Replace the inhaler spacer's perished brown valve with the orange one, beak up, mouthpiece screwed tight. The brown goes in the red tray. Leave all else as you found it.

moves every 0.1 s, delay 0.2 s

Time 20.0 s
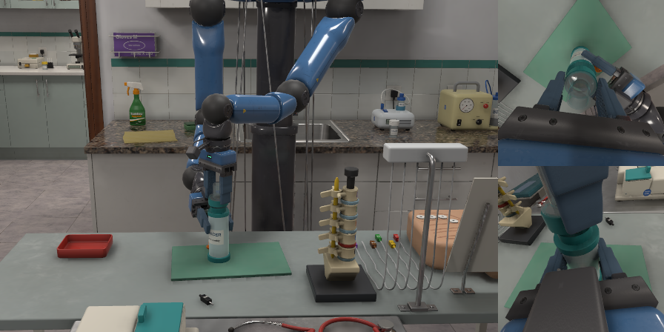C516 R482634571535530411407500463051e466588698 L480614574500600500434500575051e531558635

L519483502499500500500
L527487502498499501500
R500499502 L534490503498499501500
R497496509 L538499503498499501500
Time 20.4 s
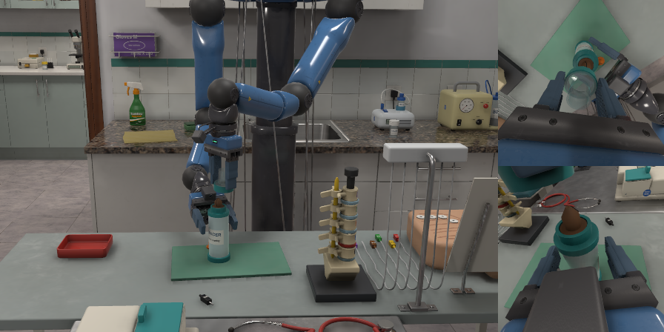C516 R482634571535529411407500463076e466588698 L485605574499600499434500575051e534561637

R493494518 L541507503497500502500
R489490528 L546512504496500501500
R488487533501500500497 L548513505497499500500
R490485529504501501500 L544512505499499500500
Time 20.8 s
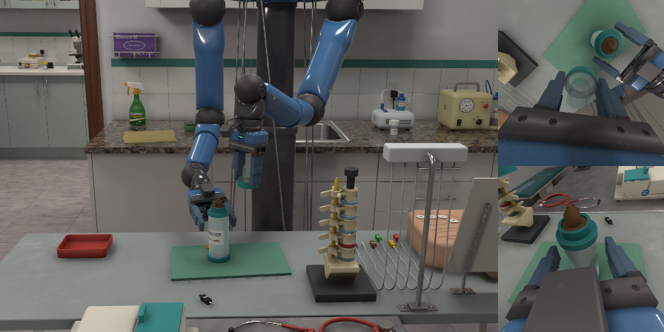C516 R480632575535530411407500463076e467588702 L501604575497600495433501574051e544570642

R493483520507501502500 L537511504
R496481509511502502495 L526508502
R498479502515503503487 L516505501
R499474499519503504500 L508503500
